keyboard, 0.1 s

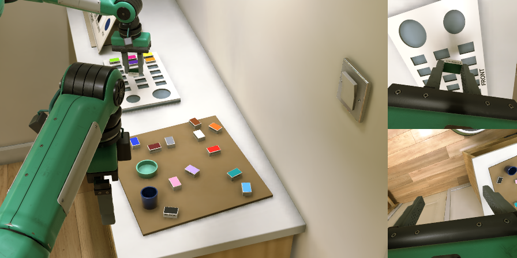R -150 646 651, 0 100 0, -13 0 99, 110. L -194 895 1438, 1 100 0, -99 1 13, 33. Camera 974, -1 62 79, 100 1 0

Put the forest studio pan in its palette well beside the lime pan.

L> a14 f1 w21 q5 x8
